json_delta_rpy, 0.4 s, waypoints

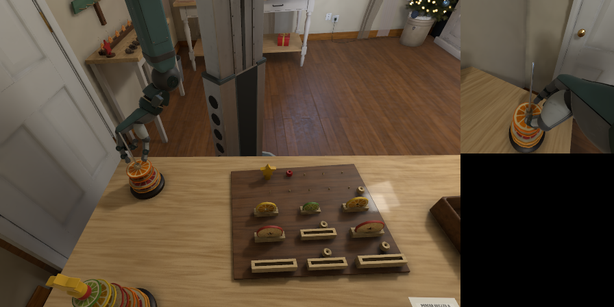R 68 -541 114, 43 -35 -83, -64 -77 0, 18, tips 15 24 124, 16 70 126, 6 44 74. Base. Camera 597 -621 564, -55 43 -71, 67 74 -7

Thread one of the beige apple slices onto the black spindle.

{"arm": {"position": {"x": 8.2, "y": 44.4, "z": 34.8}, "rotation": {"roll": 0.0, "pitch": 0.0, "yaw": 0.8}, "grip": 0.13, "thumb": {"thumb_x": 0.0, "thumb_y": 3.0, "thumb_z": 0.0}, "index": {"index_x": -0.2, "index_y": -3.1, "index_z": 0.0}, "middle": {"middle_x": 0.0, "middle_y": 0.0, "middle_z": 1.0}}, "base": {"forward": -0.2, "left": 0.0, "turn_left": 0.0}}
